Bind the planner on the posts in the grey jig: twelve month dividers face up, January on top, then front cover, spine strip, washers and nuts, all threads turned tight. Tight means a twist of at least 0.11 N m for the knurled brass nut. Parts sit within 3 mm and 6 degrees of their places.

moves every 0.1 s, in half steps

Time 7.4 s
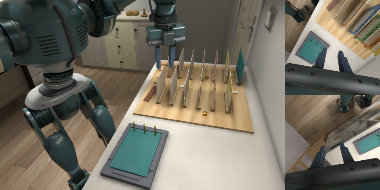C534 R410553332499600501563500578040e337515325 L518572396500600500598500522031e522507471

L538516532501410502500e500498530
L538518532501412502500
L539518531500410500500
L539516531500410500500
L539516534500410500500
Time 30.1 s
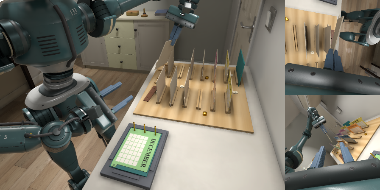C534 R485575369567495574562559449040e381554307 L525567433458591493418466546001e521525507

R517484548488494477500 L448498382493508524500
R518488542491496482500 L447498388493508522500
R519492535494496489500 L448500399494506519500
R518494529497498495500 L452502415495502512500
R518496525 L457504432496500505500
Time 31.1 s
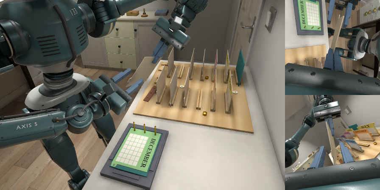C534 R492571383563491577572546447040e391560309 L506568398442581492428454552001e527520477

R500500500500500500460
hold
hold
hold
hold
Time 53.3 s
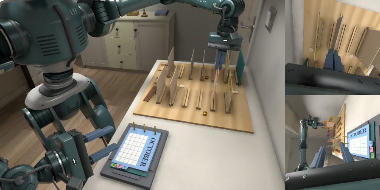C534 R478592342575512565516592464040e372546307 L571586421492600497406494533001e528525481

R522434570479490461500e506500499 L473402487493508522500
R521440573479490461500e515504499 L446422484493508524500
R521450573479490461500 L414450480494510526500
R521460573479488461500 L390472477493510529500
R520468571479488461500 L376484476494510531500
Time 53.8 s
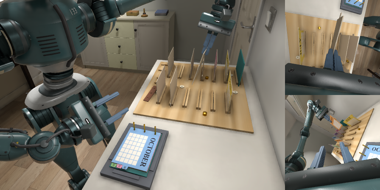C534 R483578361570499571550572452040e376549307 L551571416469595492413475542001e527520482

R520472571478490464500 L369486475495510532500
R520478567479492466500 L369488475494510531500e499500514
R521480564483492468500 L369488472494510531500
R520484555488492477500 L379490469495510528500
R520488541492496486500 L394494464496508522500
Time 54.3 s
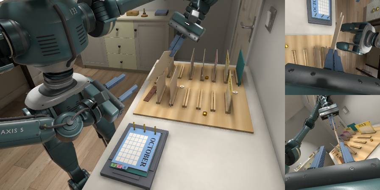C534 R488573376564492577569550448040e386556308 L522568409448585492424458550001e527521485

R520492533496498493500 L415500455497504515500
R518498525 L439502453
R513498516 L459504461499500503500
R510500510 L474502473
L488502486
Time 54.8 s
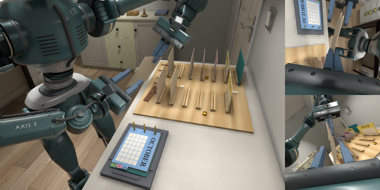C534 R492572382563491578571546448040e391558309 L506568399442581492428454552001e528521478

R501500502
hold
hold
R500500500500500500460
hold
hold
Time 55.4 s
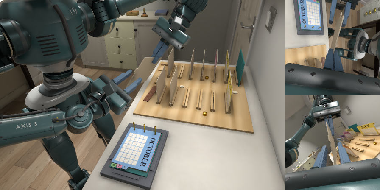C534 R492572382563491577571546447030e392558309 L506568398442581491428454552001e528521478

hold
hold
hold
hold
hold
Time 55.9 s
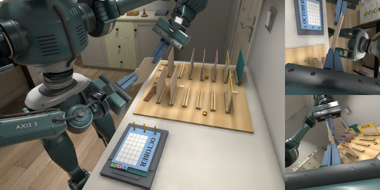C534 R492572382562491578572546448002e392558309 L506568398442581491428454552001e528521478

L500500500500500500531
hold
hold
hold
hold
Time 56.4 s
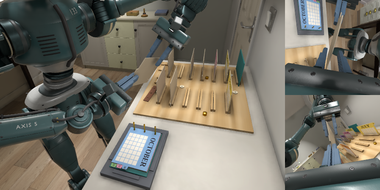C534 R492572382563491577571546447002e392558309 L506568398442581491428454552032e528521478

hold
L500498500
R497504499 L503496501
R494510497 L504492500
R487520489505502504500e487498498 L509488500500502500500
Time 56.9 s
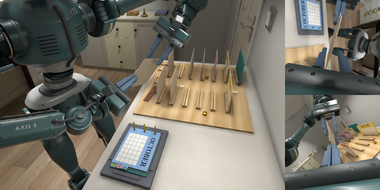C534 R491573382563491577571547448002e391559309 L507567398442581491428454552032e528521478

R483530473510502515500e478496496 L509484495501504497500
R479540443523506531500e466492496 L501492486499506489500
R478552417536508546500 L490502473500508482500
R476558395545512558500 L478514464499510478500
R476562388547512563500 L474522455499514473500
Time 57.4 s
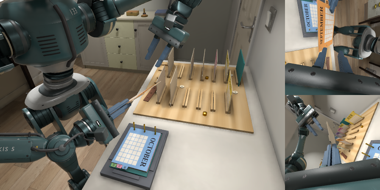C534 R485586362571496570543582462002e382556307 L505567392453588495427464557032e527517472

R479562393544512561500 L472528452498516471500e485472442
R480564404540510553500 L468534449499516469500
R484562424533508544500e504488498 L466552445499516464500
R489558445524506532500 L465570439499518464500
R493552461518504525500 L463584436498518462500
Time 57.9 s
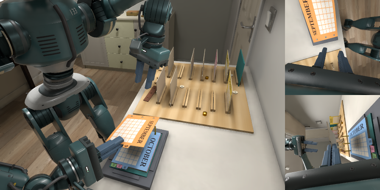C534 R481602342576506565503599488002e380552307 L497581378481598500429486569032e522512453

R494542472513504516500 L465586439497518465500
R497524486507502510500 L473570453498514471500
R499512494 L483546468499510480500
L492522484
L497508495
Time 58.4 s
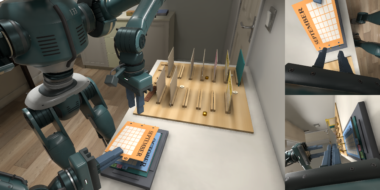C534 R481606339576508564496600492002e381554307 L492594369500600500435500576032e515513436

hold
hold
R504502507
R507506517503500501500
R509512520 L500500500499500498500
R508516519503498501500
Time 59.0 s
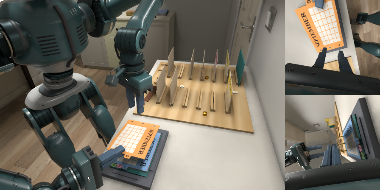C534 R482607341576507564496600493002e382555307 L492594369500600500435500576032e515513436

R504514512
R503512505
R502510504
hold
R500504500
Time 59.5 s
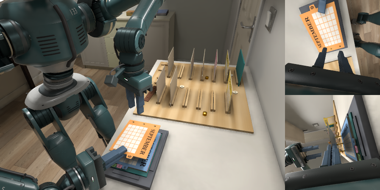C534 R483610343576507565496600494002e384557308 L492594369500600500435500576032e515513436

R500504500498500501500
R500504500494500501500
R500504500494500501500
R500502500
hold
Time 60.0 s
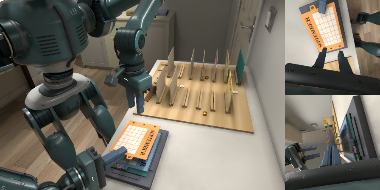C534 R483611343576510565495599491002e384557308 L492594369500600500435500576032e515513436

hold
R501502502496500502500 L506498520500498500500
R501502502493500504500 L513498541500494500500
R502504504488500504500 L525496573500490500500
R500504504487500505540 L531496597500486500500
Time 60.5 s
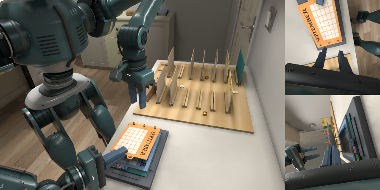C534 R483612344575514564493599486002e384556307 L494593377500600500432500573032e518511443

R500504504488500504540 L539496615500484500500
R501502502492500502540 L541494623500484500500
R501502502496500502540 L541494628503484501500
R500500500498500501533 L540496626503484501500
L540496626502482499500
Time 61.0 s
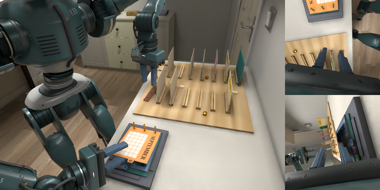C534 R483613344575520563491598480040e384554307 L504592409500600500422500563032e524510476

L540496626502482499500e493544651
L543494627502484499500e482574657
L544496629503484501500e466600657
L544496629503482501500e444606650
L543496631502482499500e423602632
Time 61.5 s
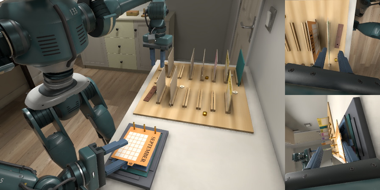C534 R483613344575520563491598480055e384554307 L514591441499600499413500550032e516530517

L542496629502484499500
L539500629503484501500
R498502496 L542504629503484501500
R495500491 L541506628502486499500e406564553
R489500479e496490497 L541508628502488499500e410528544
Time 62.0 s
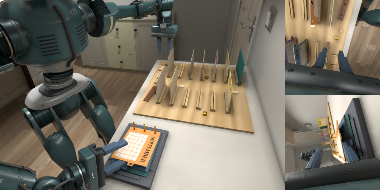C534 R483613344575520563491598480055e383554307 L523591471499600498408500538032e490553540

R482498466 L537506621504488500500e421494540
R476496459 L532504598504490500500e443478528
R473490453500500500485 L524502571502492499500e463482515
R473478453 L515500540e478490510
R477468460 L506500515e493496504
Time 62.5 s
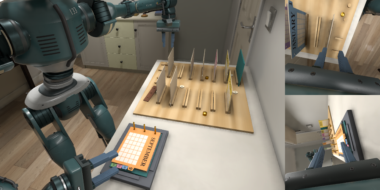C534 R477610333575520563491598480042e379550307 L531592496500600499405500530032e476551546

R482470471e475490500 L502500504
R490476481e476496502
R495486491
hold
hold
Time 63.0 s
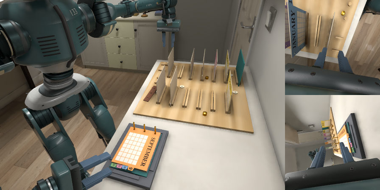C534 R474605328575520563491598480040e375548307 L531592496500600500405500530032e476551546

hold
L504506498
L510514497
L515526494
L517534493
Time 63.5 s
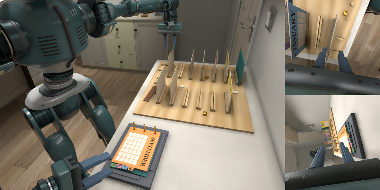C534 R474605328575520563491598480040e375548307 L533596495500600500405500530032e478550546

L515540494
L510540497500502500500
L504530498
L502518499502500499468e500504500
Le500506500
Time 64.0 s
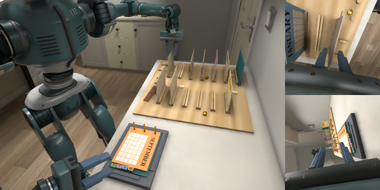C534 R474605328575520563491598480040e375548307 L535603495500600500405500531026e479550545

L500502500500500500500
L500500500
hold
hold
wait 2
L500498500
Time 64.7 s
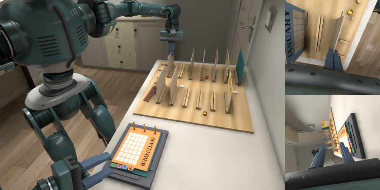C534 R474605328575520563491598480040e375548307 L535604495500600500405500531001e479550545

R501492506498500496500 L500490500
R504484516495498491500 L500478500
R510470531492496484500 L499452498497502504500
R514458543486494478500 L502424495496504509500
R516448551483492473500 L502400490494506514500
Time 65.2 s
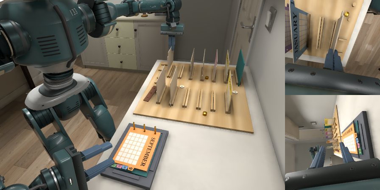C534 R475600333575516564500597475040e373548307 L535596495498600499405498531001e481549545

R515446553483492473500 L500392482494506519500
R516444555484492470500 L494402460493508522500
R515446553484494470500e500498500 L487426437493508522500
R515450553484494470500 L478456408495508521500
R516452555482492471500 L471478386497506520500
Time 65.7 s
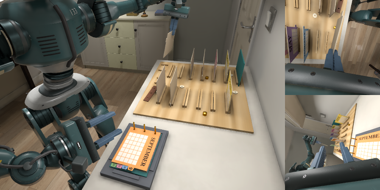C534 R480585348574506567529587461040e372548307 L533572481479598494409483538001e496543537

R516462555483492473500 L467490375495506521500
R516470555485492472500 L466492373495506521500
R516476555484492470500 L466492373495506521500
R515480553484492470500 L466492373495506521500e562470421
R515480553483494473500 L468492372495506521500
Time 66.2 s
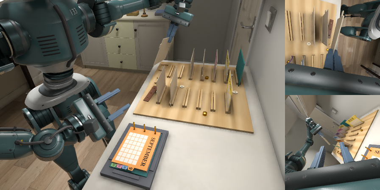C534 R484577363569497573554569452040e377552307 L524570448461592493416468544001e515536519

R514482552483494473500 L468490372494508519500
R514482552483494473500 L466492373493508520500
R516484551487494475500e533514503 L467492375494506519500
R517486545491494482500 L465494383496504518500
R520492537494496489500 L463496393496504514500
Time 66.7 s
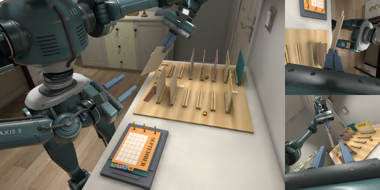C534 R487573375564492577569550448040e386557308 L516568419447584493425457550001e527532492

R519494531497498495500 L460498408496502509500
R518496525 L459502427496500505500
R514498518 L467504452
R509498513 L478502471
L491502487
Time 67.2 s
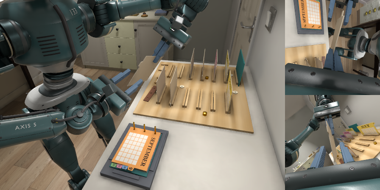C534 R492572382562491578571547448040e391559309 L507568399442581491428454552001e530531478

R501500502
hold
hold
R500500500500500500460 L500500500
hold
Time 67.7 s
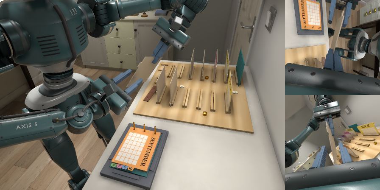C534 R492572382562491578571547448035e391559309 L506568398442581491428454552001e530532478

hold
hold
hold
hold
L500498500500500500531
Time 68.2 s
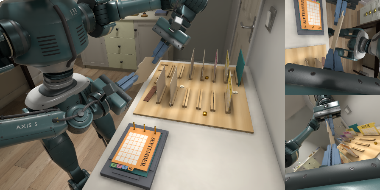C534 R492572383562491578572547448002e391559309 L506568398442581491428454552001e530532478

hold
hold
hold
hold
hold
hold
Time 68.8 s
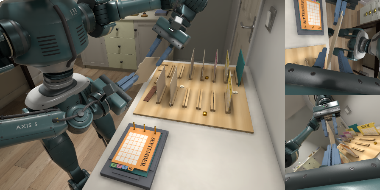C534 R492572382562491578571547448002e391559309 L506568398442581491428454552032e530531478

R497504499 L503498501
R494510497 L505492502
R487520489505502504500 L509486500e498484496
R483530473510504515500 L509486495501502497500e498484492
R479542443523506531500 L500494484502506490500
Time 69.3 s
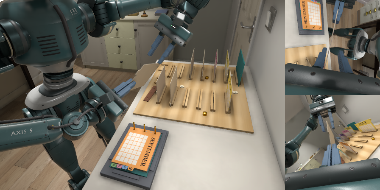C534 R489576379565492576567554449002e388560309 L508565398443582492428455553032e529529477

R477552415534508547500 L490504473500510482500
R477558394545510558500 L480514463498512476500
R478562387547510563500e469468494 L474520455499514473500
R478564391546510561500e479472495 L471526450500514470500
R481562406540510553500e494478497 L470534448499514469500
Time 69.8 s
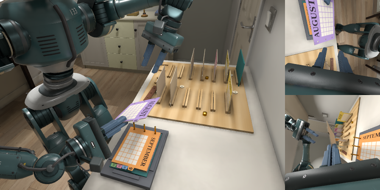C534 R483592351573501568522594475002e379554307 L502570387463593497426472562032e528525465

R485562426533508544500 L466552445498516467500
R489558445524506532500 L463570440499518464500
R493552461518504525500 L463586436498520462500
R494540472513504516500 L464586437498518462500
R496524484507502510500 L472570452498514471500
